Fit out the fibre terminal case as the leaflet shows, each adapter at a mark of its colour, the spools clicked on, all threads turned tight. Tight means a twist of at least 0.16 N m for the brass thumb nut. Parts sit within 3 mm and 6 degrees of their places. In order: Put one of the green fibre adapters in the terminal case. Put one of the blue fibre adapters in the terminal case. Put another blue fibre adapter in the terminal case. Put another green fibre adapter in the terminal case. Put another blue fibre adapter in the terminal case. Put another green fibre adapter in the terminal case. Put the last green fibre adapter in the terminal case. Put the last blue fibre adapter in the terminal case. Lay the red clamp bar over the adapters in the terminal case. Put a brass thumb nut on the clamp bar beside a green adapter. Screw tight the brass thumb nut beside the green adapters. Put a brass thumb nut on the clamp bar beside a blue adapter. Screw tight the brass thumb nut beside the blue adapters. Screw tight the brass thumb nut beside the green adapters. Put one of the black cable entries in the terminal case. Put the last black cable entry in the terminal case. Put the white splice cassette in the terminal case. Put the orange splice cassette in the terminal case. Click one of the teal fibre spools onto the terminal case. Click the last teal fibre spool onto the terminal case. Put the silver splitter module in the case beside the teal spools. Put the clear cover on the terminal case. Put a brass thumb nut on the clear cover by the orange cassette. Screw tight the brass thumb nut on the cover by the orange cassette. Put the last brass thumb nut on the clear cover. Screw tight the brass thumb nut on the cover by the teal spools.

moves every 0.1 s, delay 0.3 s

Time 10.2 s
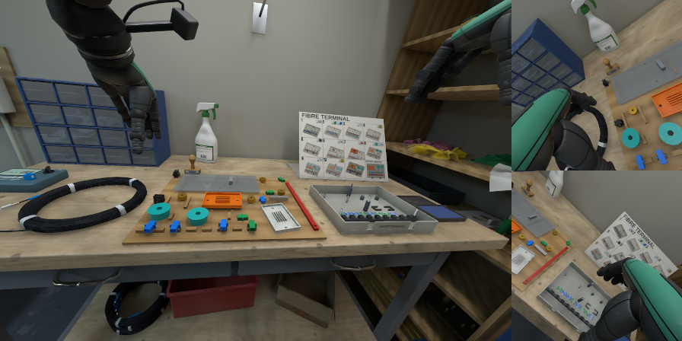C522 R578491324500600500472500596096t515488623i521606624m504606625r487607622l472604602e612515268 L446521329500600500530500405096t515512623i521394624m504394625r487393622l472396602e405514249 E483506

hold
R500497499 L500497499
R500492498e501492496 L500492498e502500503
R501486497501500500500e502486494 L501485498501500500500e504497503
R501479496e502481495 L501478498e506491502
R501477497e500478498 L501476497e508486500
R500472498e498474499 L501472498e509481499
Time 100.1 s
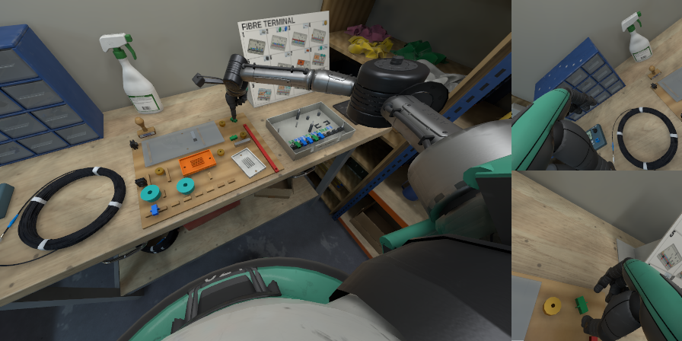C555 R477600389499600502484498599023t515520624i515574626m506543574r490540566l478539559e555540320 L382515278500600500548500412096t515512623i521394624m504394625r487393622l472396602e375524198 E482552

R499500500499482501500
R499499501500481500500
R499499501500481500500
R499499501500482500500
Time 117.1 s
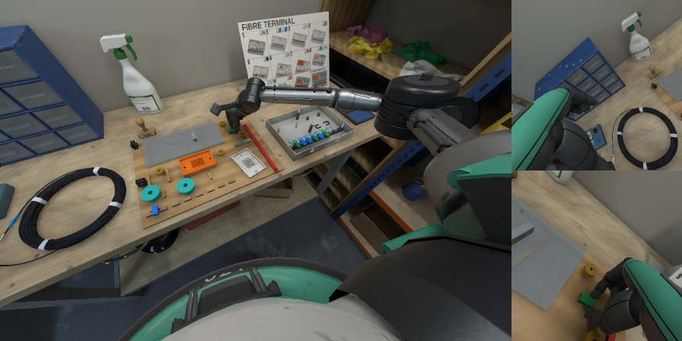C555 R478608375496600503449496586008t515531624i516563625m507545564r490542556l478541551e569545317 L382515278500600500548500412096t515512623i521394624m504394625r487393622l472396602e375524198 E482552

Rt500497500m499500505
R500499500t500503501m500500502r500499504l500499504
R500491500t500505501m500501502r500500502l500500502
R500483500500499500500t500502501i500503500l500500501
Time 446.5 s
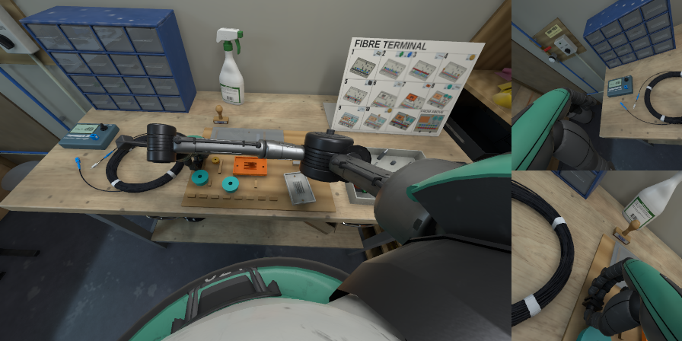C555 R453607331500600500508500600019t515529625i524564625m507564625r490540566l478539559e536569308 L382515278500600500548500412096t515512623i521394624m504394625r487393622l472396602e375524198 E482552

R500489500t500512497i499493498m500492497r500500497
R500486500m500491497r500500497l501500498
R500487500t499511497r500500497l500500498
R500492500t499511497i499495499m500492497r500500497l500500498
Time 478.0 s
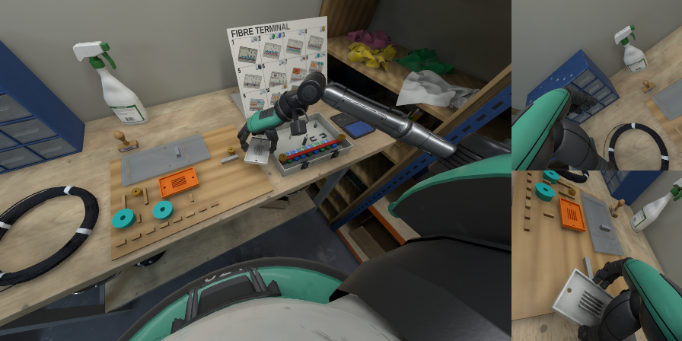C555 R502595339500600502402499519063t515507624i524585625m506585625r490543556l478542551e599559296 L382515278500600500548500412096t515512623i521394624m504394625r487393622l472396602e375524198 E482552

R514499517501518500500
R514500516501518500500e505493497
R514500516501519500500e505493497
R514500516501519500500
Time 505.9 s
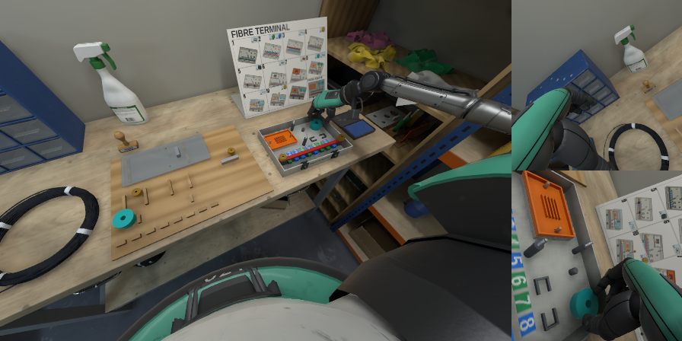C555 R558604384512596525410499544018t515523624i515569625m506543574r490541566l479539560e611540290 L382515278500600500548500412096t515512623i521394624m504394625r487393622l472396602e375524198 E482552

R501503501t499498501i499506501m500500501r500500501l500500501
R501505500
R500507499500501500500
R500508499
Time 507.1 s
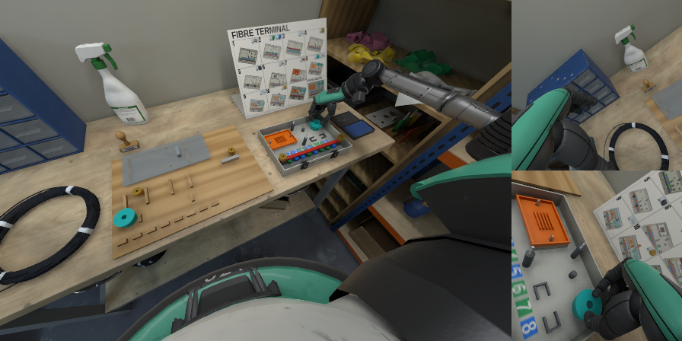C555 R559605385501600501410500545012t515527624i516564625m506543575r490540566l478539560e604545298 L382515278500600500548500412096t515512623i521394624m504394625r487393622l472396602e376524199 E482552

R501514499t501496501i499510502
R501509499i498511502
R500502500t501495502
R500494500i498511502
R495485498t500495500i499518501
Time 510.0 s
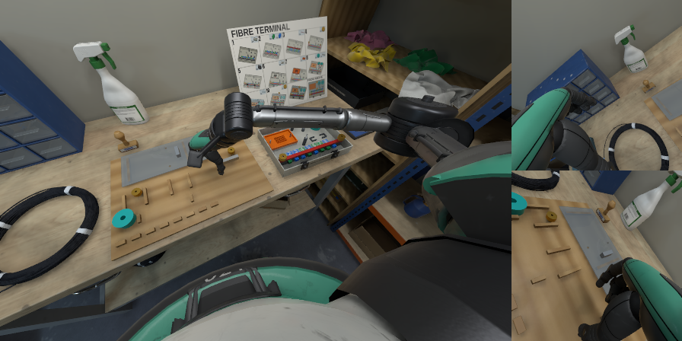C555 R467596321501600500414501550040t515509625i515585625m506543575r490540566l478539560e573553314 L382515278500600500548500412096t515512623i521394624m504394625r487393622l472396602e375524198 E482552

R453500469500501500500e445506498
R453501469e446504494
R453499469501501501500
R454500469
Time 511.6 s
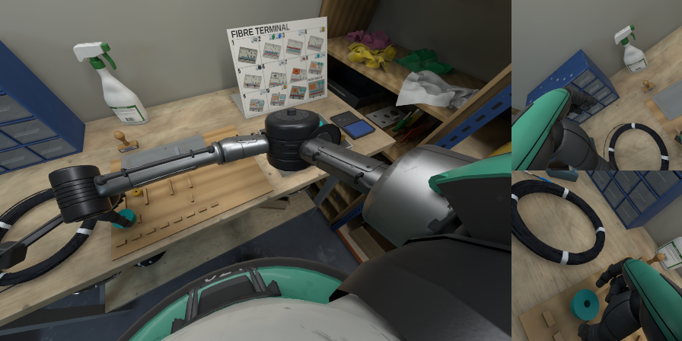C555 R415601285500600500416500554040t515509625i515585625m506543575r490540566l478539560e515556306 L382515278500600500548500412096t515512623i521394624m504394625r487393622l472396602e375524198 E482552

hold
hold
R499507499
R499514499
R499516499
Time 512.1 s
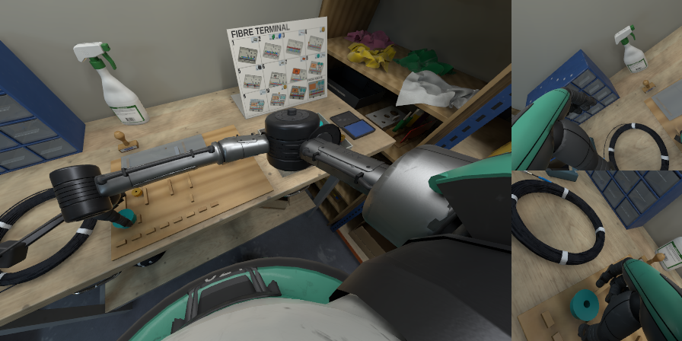C555 R415601286500600500416500554040t515509625i515585625m506543575r490540566l478539560e516556306 L382515278500600500548500412096t515512623i521394624m504394625r487393622l472396602e375524198 E482552

R500513499
hold
R500502500
R500500500
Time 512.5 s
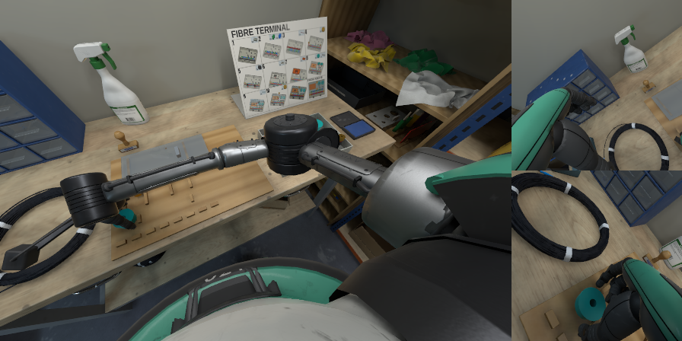C555 R415606285500600500416500554040t515509625i515585625m506543575r490540566l478539560e516558305 L382515278500600500548500412096t515512623i521394624m504394625r487393622l472396602e375524198 E482552

Rt500505500i500494501
Rt500511500i500489501
Rt500505500i500494500m500500499r500500499l500500499
Rt501517497i501483497m500500497r500500498l500500498
Rt500501500i500497500m499500500r499500500l501500500
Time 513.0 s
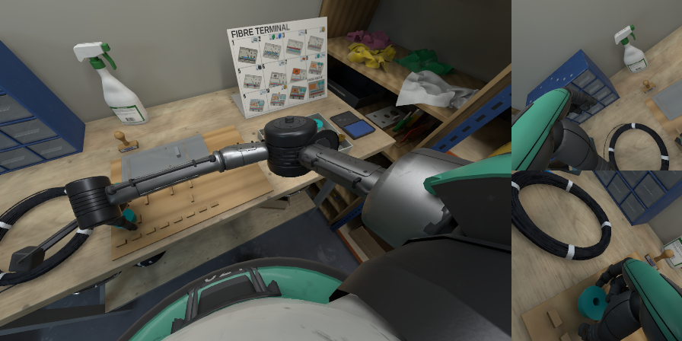C555 R415608285500600500416500554036t515511625i515582626m506543575r490540566l478539560e516559305 L382515278500600500548500412096t515512623i521394624m504394625r487393622l472396602e375524198 E482552

Rt500499500i500499500m500500501r500500501
Rt500506499i501491499m500500499r500500499l500500499
Rt501516497i502483496m500500497r500500497l500500497
R500497500l501500497
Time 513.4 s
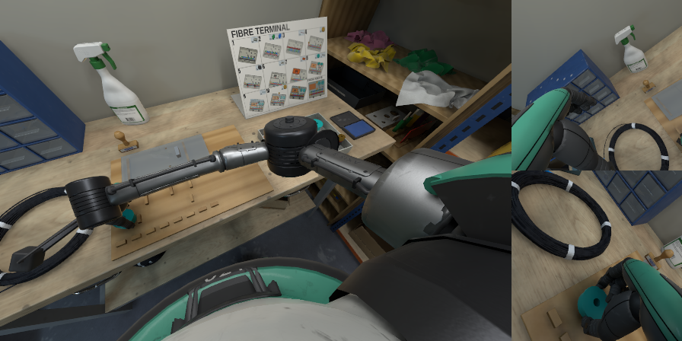C555 R415608285500600500416500554024t515519624i515574625m506543573r490540565l479539559e516559305 L382515278500600500548500412096t515512623i521394624m504394625r487393622l472396602e375524198 E482552

R500491500t501514498i501487498m500500497r500500497l501501497
R500487500t501510499i501491499m500500497r500500497
R500486500t500507499i500494499m500500497l500500498
R500490500t500504499i500494499m500500497r500500497l500500498
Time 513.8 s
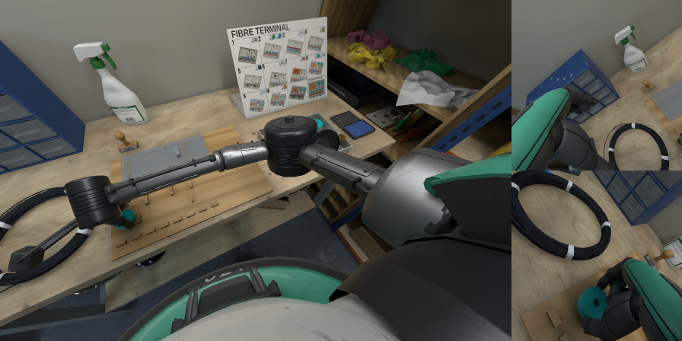C555 R415607285500600500416500554022t515520624i516571625m506543571r490540563l479539557e516558305 L382515278500600500548500412096t515512623i521394624m504394625r487393622l472396602e375524198 E482552

R500495500t500503499i500496499r500501498l500501498
Rt500502500i500497500m500501499r500501499l500501500
Rm500500501r500501501l500500501
Rt500502500i501498500m500500503r500500502l500499502
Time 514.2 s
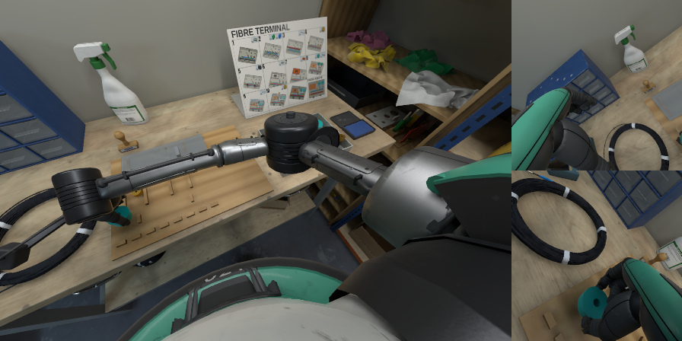C555 R415602285500600500416500554023t515520624i515572625m506543568r490540560l479540554e515557305 L382515278500600500548500412096t515512623i521394624m504394625r487393622l472396602e375524198 E482552

R503492501500501500500t500502500m500500504r500500503l500499502
R507478504501502500500i500498500l501500502e503489507
R517473512501506500500t500501500m500500502r500500503l501500502e511487512
R532478522500510499500m500500502e524492516
R543487530500514499500i500498499l500500502e535497517
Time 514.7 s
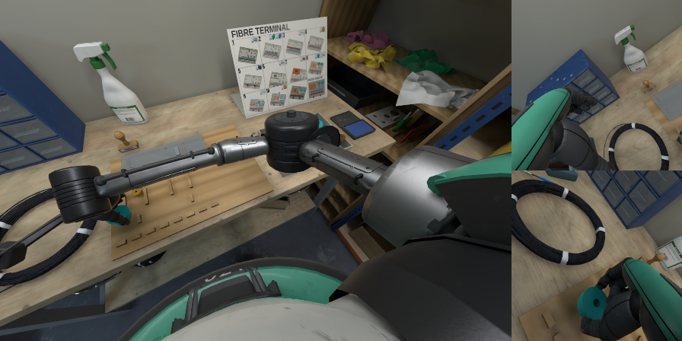C555 R416600286500600500416500555024t515518624i515572626m506544570r490541562l478539556e516556306 L382515278500600500548500412096t515512623i521394624m504394625r487393622l472396602e375524198 E482552

R549494533500515500500e541500515
R549498533501516500500m500500501e543501513
R549501533501516499500r500499501e543501510
R549502533500516498500t500504500i500497500e542501507
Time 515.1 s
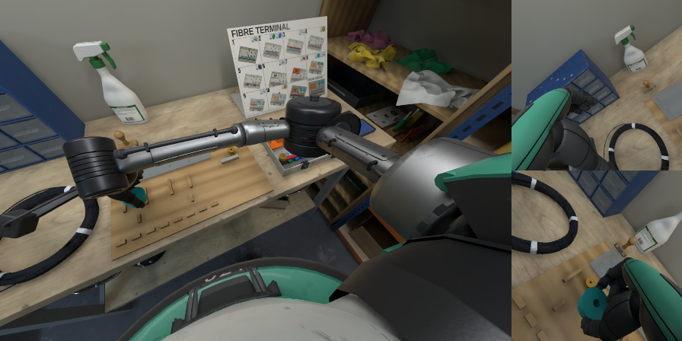C555 R429592295500600501426499567025t515518624i515573626m506543572r490541564l479540558e524553312 L382515278500600500548500412096t515512623i521394624m504394625r487393622l472396602e375524198 E482552

R549501534500516499500t500505500i500496500m500500499r500500499l500500499e543499505
R549501534500516499500t500505499m500500498r500500498l500500498
R549500534501515499500t500504499m500500497
R549500533501515499500t500502499r499500498
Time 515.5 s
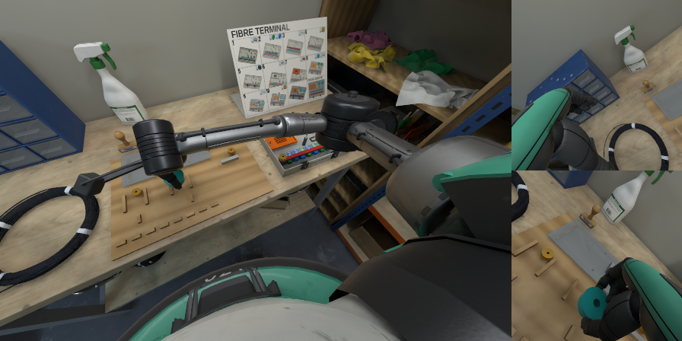C555 R449592310500600502443499582024t515519625i515573625m506543572r491540565l479540558e542553317 L382515278500600500548500412096t515512623i521394624m504394625r487393622l472396602e375524198 E482552

R549500533500516499500i501497499m500501500r499501499
R548500533500516499500m500500501r500501500e539493494
R548500533500516499500t500502500m500500502r500500501l501500501e537491492
R548500533501516499500t500504500i500497500e535491490
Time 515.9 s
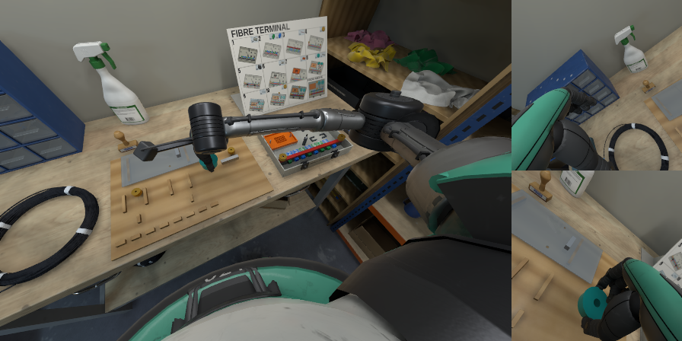C555 R469592324500600503462498592024t515519624i515572626m506543569r490540562l479540557e560553317 L382515278500600500548500412096t515512623i521394624m504394625r487393622l472396602e375524198 E482552

R548500533501515499500t500507499i500493499m500500499l501500500
R548500533501515499500t501509499i501492499m500500497r500501497l500500498
R548500534500516499500t501506499i501493499r500500497
R548500533500516499500t500504500i500495500m500500497l500500498
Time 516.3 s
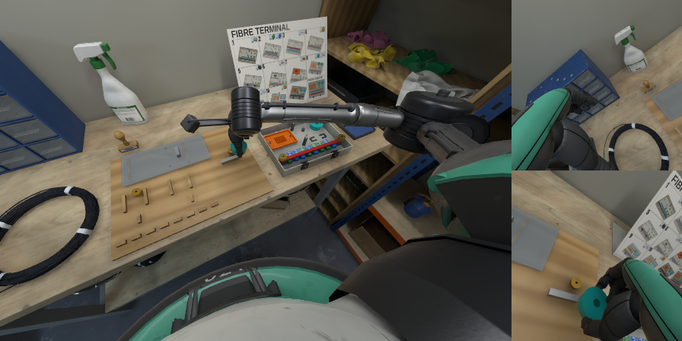C555 R489592338501600503484497599024t515519624i515572625m506543571r490540563l479540557e577550314 L382515278500600500548500412096t515512623i521394624m504394625r487393622l472396602e375524198 E482552

R548500534500516499500t500503500i500496500m500500499r500500499
R548499533501515499500t500502500i500497499r500501500e520490489
R548499534501515499500m500500502r500500501l500500501e517490490
R548500534501516499500t500502500i500498500m500500503r500500502l500500502e514492491
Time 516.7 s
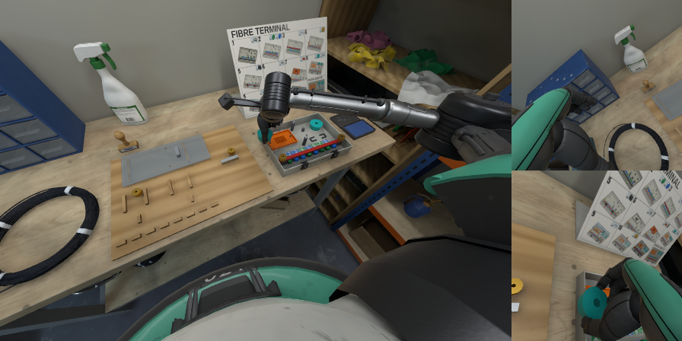C555 R509592352503600502506497600024t515519624i515572626m506543568r490541560l479540555e589548308 L382515278500600500548500412096t515512623i521394624m504394625r487393622l472396602e375524198 E482552

R548500533500516499500i500498500r500500502
R547505532500515499500m500500502r500500502
R544514530501514499500t500502500m500500502r500500502l501500501
R533523523501511499500i500498500
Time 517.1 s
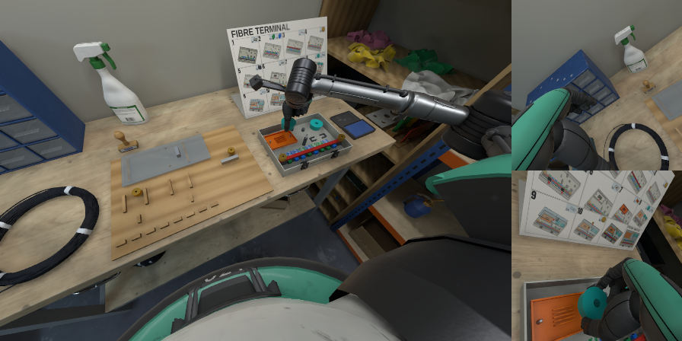C555 R529592367504600502529497596024t515518624i515572626m506543570r490541562l478540556e597544304 L382515278500600500548500412096t515512623i521394624m504394625r487393622l472396602e375524198 E482552

R519529513501506499500l500500501
R507525505m500500501r500500501
R501513501t500501500
hold
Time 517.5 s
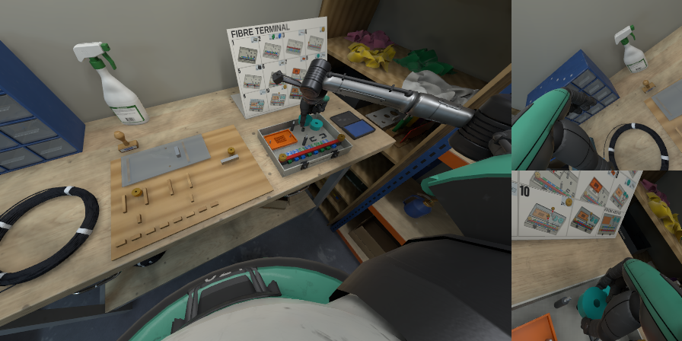C555 R545598378505600501545496589024t515518625i515573626m506543572r490541564l479540557e599544302 L382515278500600500548500412096t515512623i521394624m504394625r487393622l472396602e375524198 E482552

R499499499500501500500l501500501
hold
hold
R500500501
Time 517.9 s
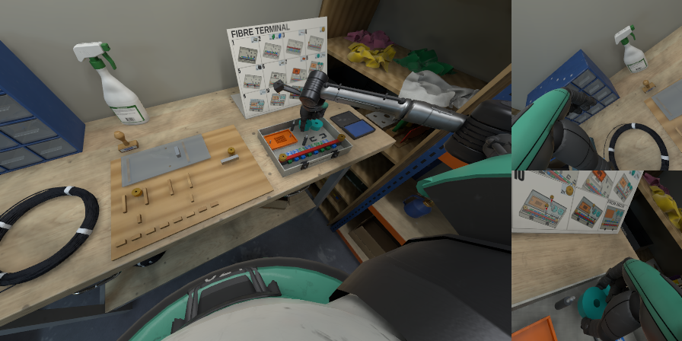C555 R546604379506600502546496589025t515518625i515573626m506543572r490541564l478540558e599546302 L382515278500600500548500412096t515512623i521394624m504394625r487393622l472396602e375524198 E482552

R500501501500501500500
R500502501
R500503500
R500504500
R500505500
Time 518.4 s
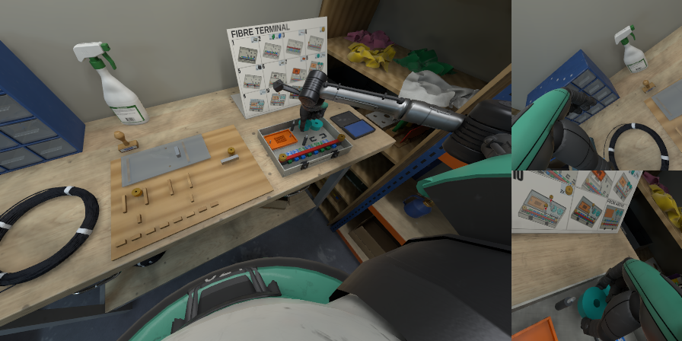C555 R546604379506600501547496588025t515518625i515573626m506543572r490541565l479540559e598547302 L382515278500600500548500412096t515512623i521394624m504394625r487393622l472396602e375524198 E482552

R500506500
R500506499
R500506499
R500505500
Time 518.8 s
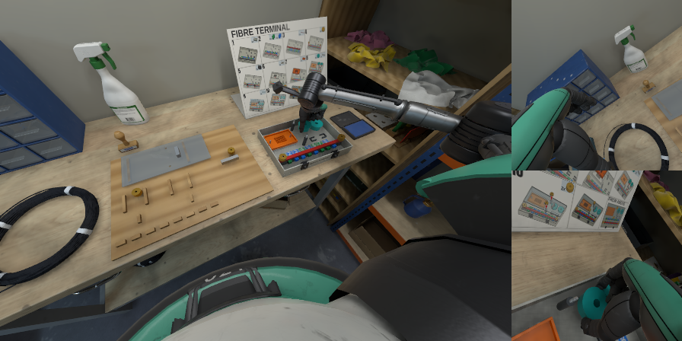C555 R545606379506600501547496588025t515518625i515572626m506543572r490541565l479540559e598547302 L382515278500600500548500412096t515512623i521394624m504394625r487393622l472396602e375524198 E482552

R500503500
hold
hold
hold
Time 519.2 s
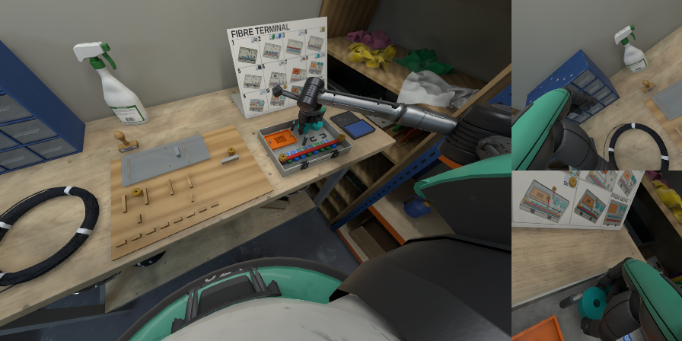C555 R545608379506600501547496588025t515518625i515572626m506543572r490541565l479540559e597548302 L382515278500600500548500412096t515512623i521394624m504394625r487393622l472396602e375524198 E482552

hold
Ri500499500
Rt500501500
Rt500499500i500501500
Rt500498500i500501500
Rt500497500i500502500
Rt500497500i500503500
Rt500494500i500508500m500500501r500500501
Rt500497500
Ri500504500m500500501l500500501
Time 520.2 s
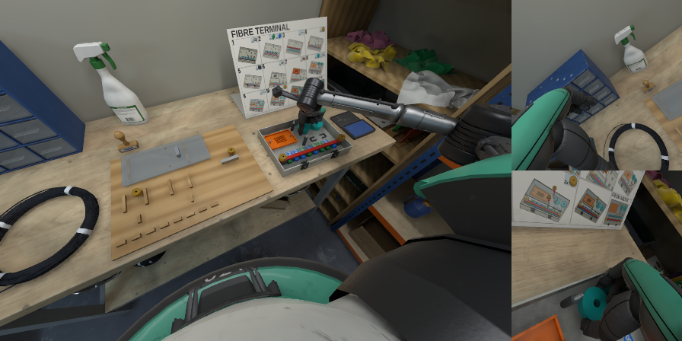C555 R545608379506600501547496588027t515516625i515574626m506543572r490541565l479540559e597548302 L382515278500600500548500412096t515512623i521394624m504394625r487393622l472396602e375524198 E482552

Rm500500501
R500499500
R500495500
R500490500
R500487500
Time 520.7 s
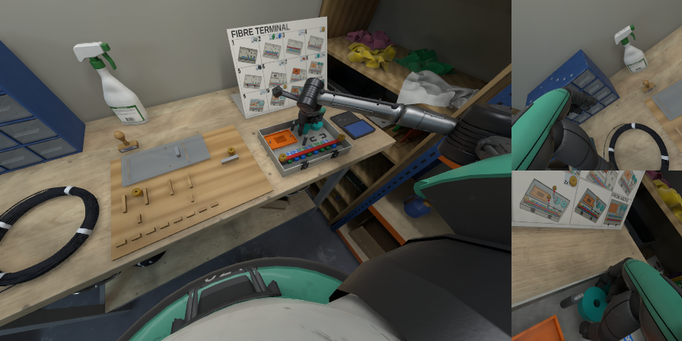C555 R545608379506600501547496588035t515512625i515581626m506543573r490541565l479540559e597548302 L382515278500600500548500412096t515512623i521394624m504394625r487393622l472396602e375524198 E482552

R500488500500500501500t500503500i500497500
R500491499499500503500t500508500i500492500
R500494498499499505500t500512500i500488500
Rt500511500i500493500
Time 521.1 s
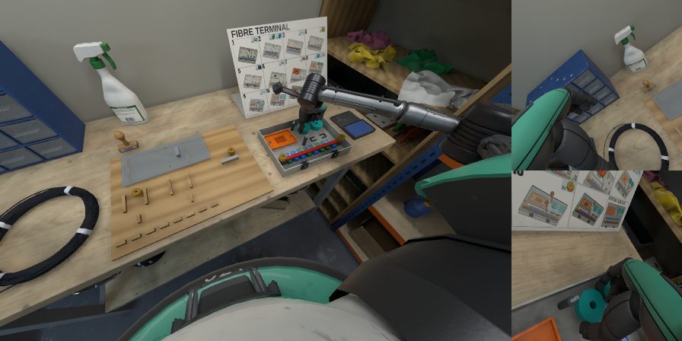C555 R545605379506600501547496588034t515512625i515581626m506543574r490541566l479540560e598547302 L382515278500600500548500412096t515512623i521394624m504394625r487393622l472396602e375524198 E482552

R500499499500500502500t500504499i500494499
R500502500i500496499e500497501
R500505500t501504499i501492499m500500499l500500499
R500506500t500501500i500499500m500501500l500499500
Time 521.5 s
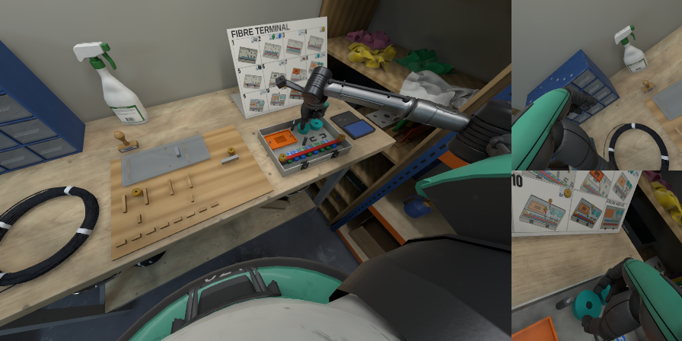C555 R545602378501600501547499589021t515521625i515572626m506543574r490541566l479540560e599546301 L382515278500600500548500412096t515512623i521394624m504394625r487393622l472396602e375524198 E482552

R500507500t500502500i500497500
R500508500i500503500
R501511499i500504501m500500501
R501513499i499505501
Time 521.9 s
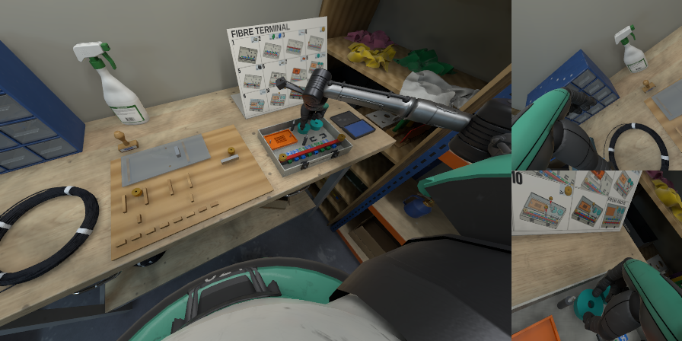C555 R545604379500600501547499588013t515526624i516565625m506543573r490541566l479539559e600545301 L382515278500600500548500412096t515512623i521394624m504394625r487393622l472396602e375524198 E482552

R501515499i499503501
Rt500504500i500498500m500500499r500500499l500501499
R501515499t501508498i501495499m500500497r500500497l501500497
hold
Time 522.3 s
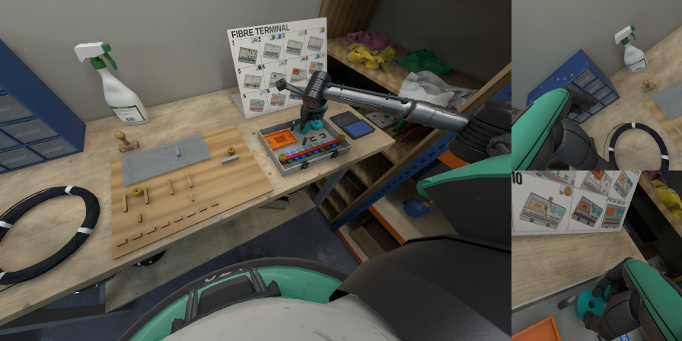C555 R545604379500600502547498588013t515526624i516565625m507544574r490541566l479539560e600546302 L382515278500600500548500412096t515512623i521394624m504394625r487393622l472396602e375524199 E482552

Rt501507499i501496500m500500497r500500497l501501497
R500514499m500500497r500500497l501500497
R500509499t501510498i501494499m500500497
R500503499t501509498i501495499m500500497r500500497l500500498
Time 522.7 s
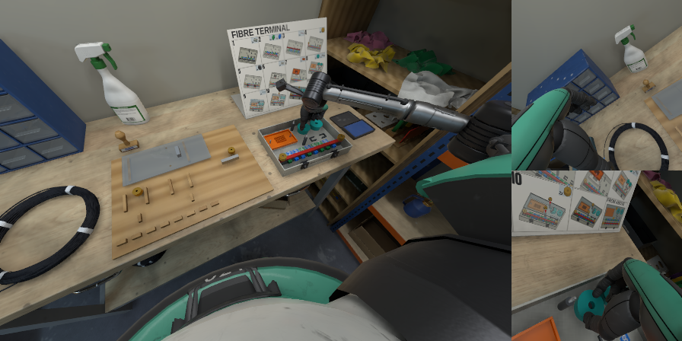C555 R545604380500600503547497588013t515525624i515564624m507544573r490541564l479539558e600546302 L382515278500600500548500412096t515512623i521394624m504394625r487393622l472396602e375524199 E482552

R500496499t501506499i501497500m500500497l500500498
R500487499t500504499i500498500m500500497r499501498l500501499
R500477500t500501500i499503501
R500475499t500495501i499507501m499500508r500500507l500500506
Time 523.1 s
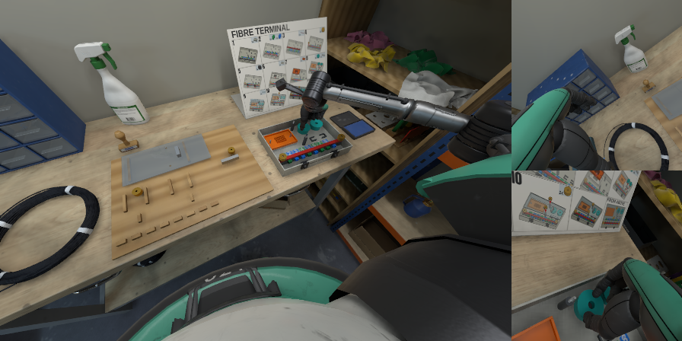C555 R545604379500600502547498588013t515526624i516564624m507544569r491540560l479539554e599546302 L382515278500600500548500412096t515512623i521394624m504394625r487393622l472396602e375524198 E482552

R500483500i499506501
Rt500496501
Rl500500502
R500500500
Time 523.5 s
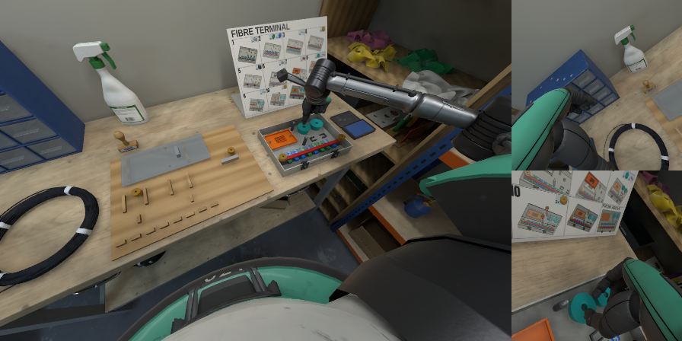C555 R545597378500600501547499588009t515530623i515564625m507544567r490541560l479540554e600544301 L382515278500600500548500412096t515512623i521394624m504394625r487393622l472396602e375524198 E482552

hold
Rt500496501i500505501m500500504
Rt499485502i501516502m499504521
Rt500472501i504528501m499526543
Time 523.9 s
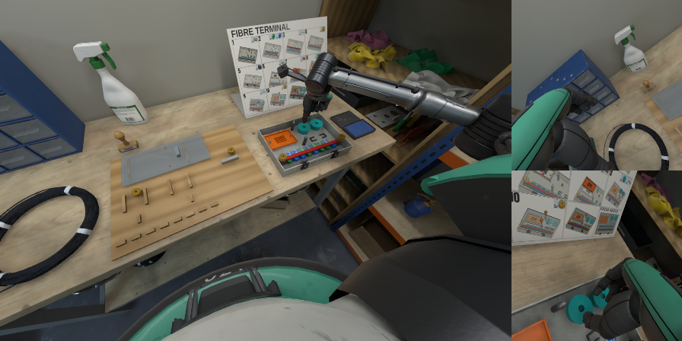C555 R545595378500600500547500588015t515526624i515568625m506544574r490541566l479539559e600544301 L382515278500600500548500412096t515512623i521394624m504394625r487393622l472396602e375524198 E482552

Rt500468498i507527499m499552545
Rt500476496i505520497m501553529
Ri505511497m501539509
Rm501519500
